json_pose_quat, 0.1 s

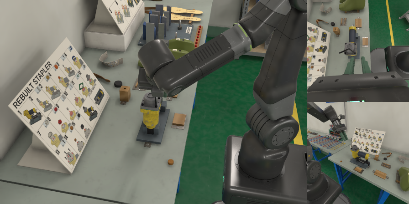R 404 8 1051, 4 -52 -85, -100 -9 0, 20. Base. Camera 261 821 1673, 15 -77 -62, -98 -20 1
{"arm": {"position": [0.404, 0.008, 1.051], "rotation": [0.183, 0.710, -0.650, 0.199], "gripper": 0.020}, "base": [0.000, 0.000, 0.000]}

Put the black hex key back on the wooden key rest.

{"arm": {"position": [0.410, -0.005, 1.024], "rotation": [0.186, 0.764, -0.563, 0.254]}}
